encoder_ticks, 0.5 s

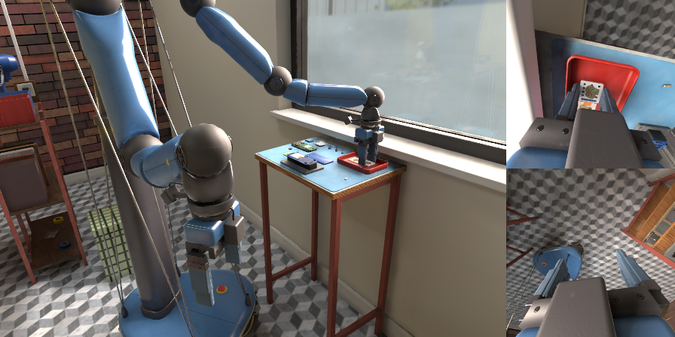R joints 32 16 98 0 -114 -32, 453 -449 111, 0 0 -100, 0 -100 0, 94. L joints 14 37 48 0 -85 -50, 623 350 21, 0 0 -100, -59 -81 0, 40. Torso joints 737. Base. Camera 694 -839 495, -37 84 -39, 93 38 -6
2413,2229,3165,2048,751,1683,94,2206,2467,2595,2047,1079,1480,40,737,0,0,2048

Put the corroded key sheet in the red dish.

2413,2229,3165,2048,751,1683,94,2206,2470,2579,2047,1093,1486,50,737,0,0,2048
